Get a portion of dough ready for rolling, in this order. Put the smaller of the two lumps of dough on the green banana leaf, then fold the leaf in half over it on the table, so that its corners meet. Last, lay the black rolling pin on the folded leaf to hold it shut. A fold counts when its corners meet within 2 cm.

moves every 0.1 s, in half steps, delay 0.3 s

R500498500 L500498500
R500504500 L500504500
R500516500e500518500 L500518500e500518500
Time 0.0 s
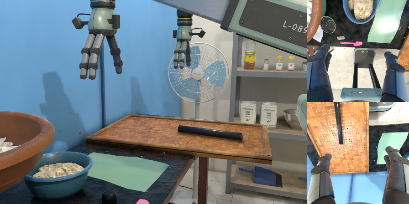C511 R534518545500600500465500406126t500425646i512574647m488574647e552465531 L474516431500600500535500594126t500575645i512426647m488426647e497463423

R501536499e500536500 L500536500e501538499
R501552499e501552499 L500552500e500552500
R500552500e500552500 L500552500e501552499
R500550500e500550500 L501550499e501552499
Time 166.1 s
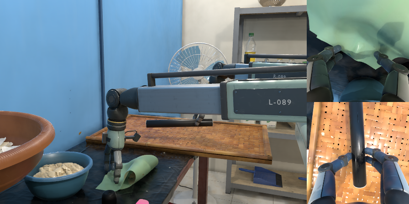C511 R550582563461592505506497600027t500479645i512523646m488523646e587526539 L471601471491600499536502407077t500548645i512453647m488453647e497538458

R440502492504458504500 Li500499501
R440502492504458501500
R440502492504456501500 Li500499502
R439504491504456504500
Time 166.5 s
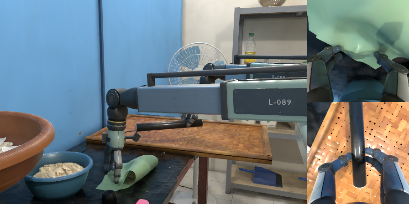C511 R539583561459591496478494597027t500479645i512523646m488523646e579527543 L471601471491600498536501407077t500548645i512453646m488453647e497538458

R439504491504456504500
R439502493504458504500
R437502492503458503500
R437502492503458503500
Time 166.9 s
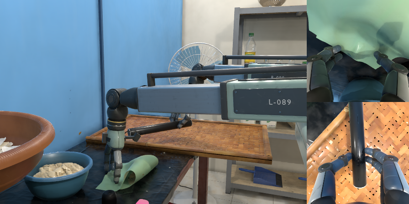C511 R528583559460591488452491587027t500479645i512523646m488523646e568527547 L471601471491600498536502407077t500548645i512453646m488453647e497538458

R439504491504456504500
R439502491504456504500
R440502492504458504500
R437502492503458503500
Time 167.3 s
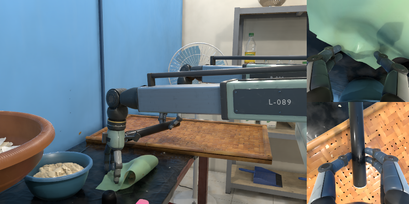C511 R517584557463591479431488571027t500479645i512523646m488523646e556528551 L471601471491600499536502407077t500548645i512453647m488453647e497538458

R437504492504458501500
R438504488504458501500
R446506479503464500500
R453508469501474499500
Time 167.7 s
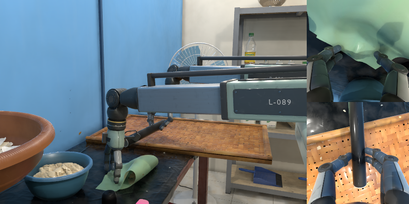C511 R506585555468591473414485549027t500479645i512523646m488523646e543529555 L471601471491600499536502407077t500548645i512453647m488453647e497538458

R465510461500486497500
R477510460498494496500
R490506472
hold
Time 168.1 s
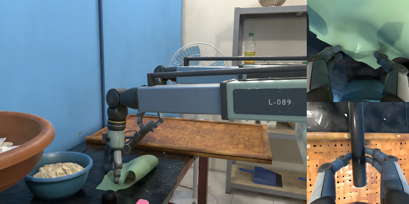C511 R496586552475591468405484528027t500479645i512523646m488523646e530529555 L471601471491600499536502407077t500548645i512453647m488453647e497538458

Lt500501501
hold
Li500498501
R499500499
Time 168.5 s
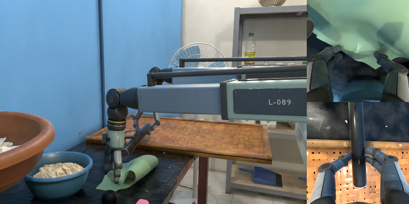C511 R493588546478592467404486525027t500479645i512523646m488523646e526530551 L471601471491600499536502407077t500548645i512453647m488453647e497538458

R501500490499502499500 Lt500501500
R504502477
R505504461500504497500
R504504450498504496500 Lt500501499
R494504441498504496500 Li500498500
R485504436
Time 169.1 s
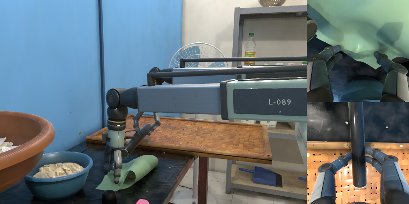C511 R494588544478592467404486526027t500479645i512523646m488523646e527531549 L471601471491600498536502407077t500548646i512453647m488453647e497538458

R478504432498500496500
R475504429
R473504428498500496500 Li500498501
R473504428
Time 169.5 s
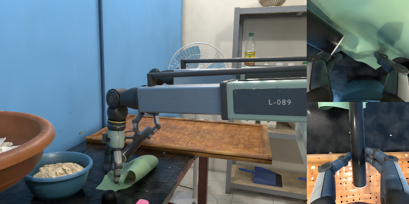C511 R493589534479592467405489528027t500479645i512523646m488523646e526531540 L471601471491600499536502407077t500548645i512453646m488453647e497538458

R473504428497500497500 Lt500500501
R475506429497500497500
R475506426498500496500 Li500498502
R475506426498500496500
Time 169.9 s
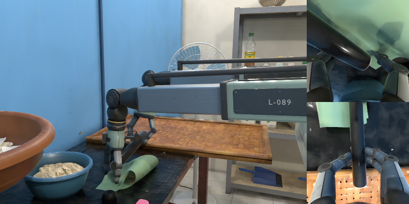C511 R489590521481592467404491528027t500479645i512523646m488523646e522532529 L471601471491600498536502407078t500548645i512453646m488453647e497538458

R478506429
R478508435497500497500
R481510446497500497500 Lt500501500
R485512460497500497500
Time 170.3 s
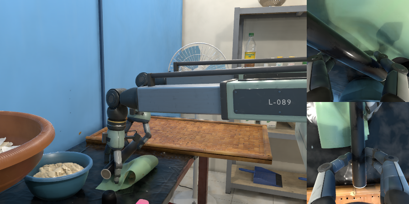C511 R485591508484593466404493528027t500479645i512523646m488523646e517533518 L471601471491600498536502407077t500548646i512453646m488453647e497538458

R490510472
R492508479499500499500
hold
R497502495
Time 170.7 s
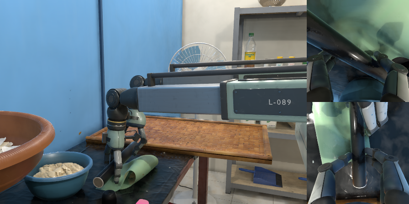C511 R481593497485592465404495529027t500479645i512523646m488523646e514534510 L471601471491600499536502407077t500548646i512453647m488453647e497538458

hold
hold
hold
hold
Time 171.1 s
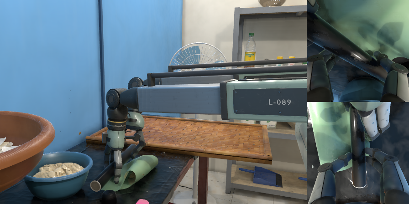C511 R481594494485592465404496529027t500479645i512523646m488523646e513535508 L471601471491600499536502407077t500548646i512453647m488453647e497538458

Li500498501
hold
Rt500529487i500474490
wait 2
R499504501501498499500
R499510501
R499514501
R499514501
R499514501t500530485i500475490
R500512500 Li500498500
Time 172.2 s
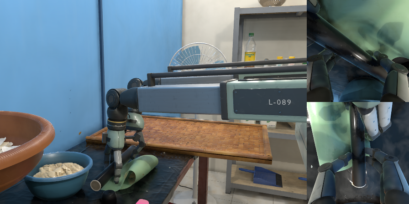C511 R480595495486593465404496528027t500478645i512523646m488523646e512536507 L471601471491600499536502407077t500548646i512453647m488453647e497538458

R500510500
R500508500
Li500498501
hold
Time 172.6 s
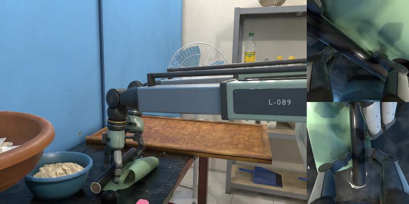C511 R480597495486593465404496528027t500479645i512523646m488523646e512538508 L472601471491600499536502407078t500548645i512453646m488453647e497538458

hold
L500510500
L500506500
L500502500
L501498499t500503500i500495501m500497500
L501496499
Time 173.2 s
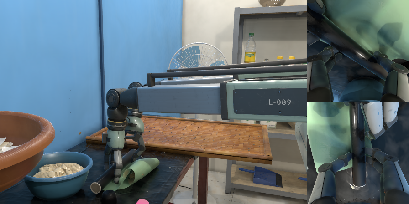C511 R480598495486593465404496528027t500479645i512523646m488523646e512539508 L472601471491600498536502407078t500548645i512453646m488453647e497538458

L501494499t500506500i500492500m500495500
L501494501t500506500i500493500m500496500
L503492500t500507500i500493500m500494500
L503490500t500503500i500498500
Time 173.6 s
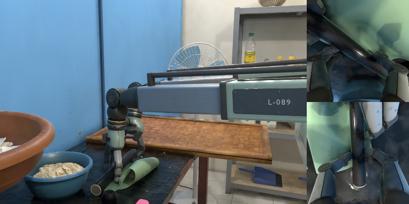C511 R480598495486593465404497528027t500479645i512523646m488523646e512539508 L472601471491600498536501407081t500550646i512451647m488452647e498537458

L501488499t500502500m500496500
L500482497i500501499
L498472496
L495456490
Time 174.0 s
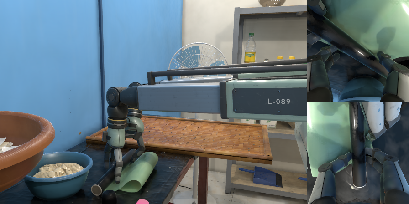C511 R480598495486593465404497528027t500479645i512523646m488523646e512539508 L472600471491600497536501407095t500557646i512443647m488446647e498537459

L492442485
L483432482501496499500
L472428483504490496500
L458430481505484494500
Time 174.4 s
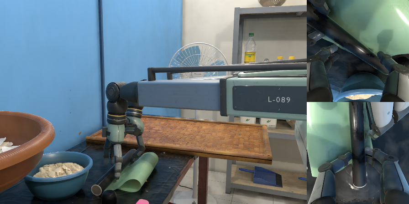C511 R480598495486593465404497528027t500479645i512523646m488523646e512539508 L472595470491600497536500407095t500557646i512444646m488444647e498533458

L447436482508478497500
L438452482512474505500
L437470484513472512500
L456486490511480512500
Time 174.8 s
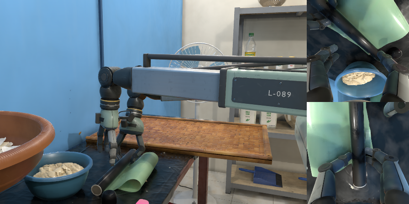C511 R480598495486593465404497528027t500479645i512523646m488523646e512539508 L467583467494600499541502409095t500557646i512444646m488444647e492522455

hold
hold
L500498500
hold
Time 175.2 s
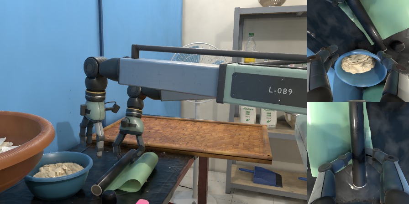C511 R480598495486593465404497528027t500479645i512523646m488523646e512539508 L456577464489599505554510417095t500557646i512444646m488444647e485517450

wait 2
L501496499
hold
L503496500
L503498500
hold
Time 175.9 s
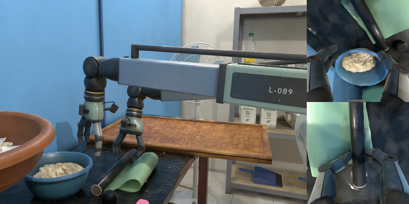C511 R480598495486593465404497528027t500479645i512523646m488523646e512539508 L455576465488599505555511417095t500557646i512444646m488444647e485517449

hold
L516504506497506500500
L532508515494514497500
L551514524491522495500
L560520529490526493500
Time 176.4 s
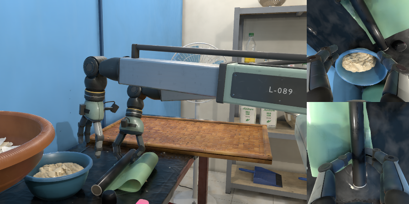C511 R480599495486593465404497528027t500479645i512523646m488523646e512539508 L456576465488599505555511417095t500557646i512444646m488444647e485517449

L560534529490526493500
L552548525491520495500
L536560516
L520564510499504499500
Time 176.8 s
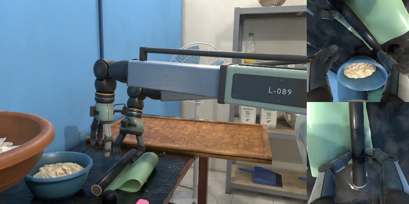C511 R480598495486593465404497528027t500479645i512523646m488523646e512539508 L465580469491600501543505410095t500557646i512444646m488444647e491519454

L510558507
L506548505
L503538505
L502530504
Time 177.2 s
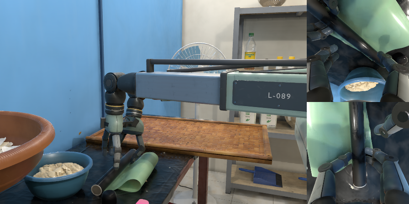C511 R480598495486593465404497528027t500479645i512523646m488523646e512539508 L471591472493600499537501407095t500557646i512444646m488444647e496527459

L501526501
L500524500
L500520500
L500516500
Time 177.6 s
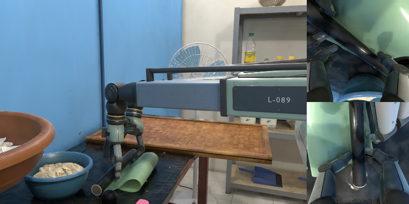C511 R480599495486593465404497528027t500479645i512523646m488523646e512539508 L471598473493600499537501407095t500557646i512444646m488444647e497534459

L500512500
L500510500
hold
hold
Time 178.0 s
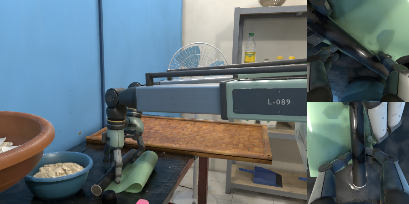C511 R480598495486593465404496528027t500479645i512523646m488523646e512539508 L471601473493600499537501407096t500557646i512444646m488444647e496538460

L500510500499500499500
L500512500
R497498500 L497512500t500499500i500500501
R496500502500502500500 L496512502
R493500505 L490512505
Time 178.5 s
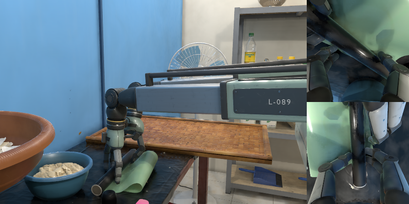C511 R480598495486593465404496528027t500479645i512523646m488523646e512539508 L471602473493600498537501407096t500558645i512444646m488444647e496538460

R491500508500504500500 L486512506497500500500
R489498509500504500500 L484512509t500498501
R489498509500506500500 L484512509t500497501
R491498508 L484512509
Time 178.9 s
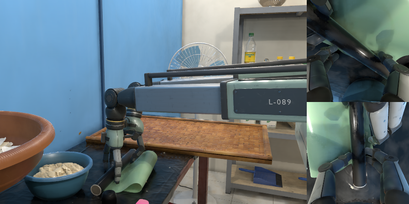C511 R480598495486593465404496529027t500479645i512523646m488523646e512539508 L471602474493600498537501407097t500558645i512444646m488444647e495538461

R492500506500504500500 L485512508i500499502
R493500505 L489512506
R495500503500502500500 L492512503
Lt500497500
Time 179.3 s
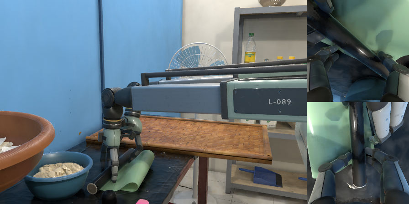C511 R478598497485593465405496532027t500479645i512523646m488523646e511539509 L468602475493600498537501407096t500558645i512444646m488444647e492538463

hold
hold
Rm500477491 L500512500i500501500
Rt500522491i500482494m500483495 L501510499499500499500
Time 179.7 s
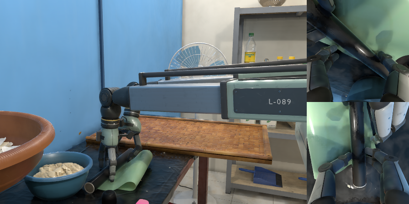C511 R477598497484593466406496533027t500479645i512523646m488523646e510539509 L466601476493600498537501407096t500557646i512443647m488444647e491538463

Rt500506497i500495498m500495498
Rt500494500i500504500m500504500 Lt500499501
Rt500492501i500505500m500505500 Li500502501
Rt500492501i500505500m500505500 Li500503501
Rm500503501
R500498500 Li500503500
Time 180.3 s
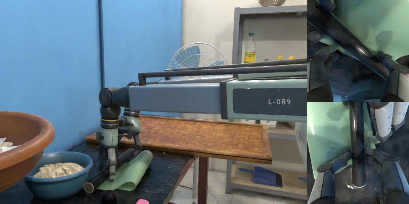C511 R477599497484593466406496533032t500476645i512525646m488525646e510539509 L466601476493600498537501407096t500556645i512443647m488444647e491538463

R500490500t500498500
R502478504t500497500i500501500m500501500 Li500503500
R503468511
R507462522t500499500 Li500504501
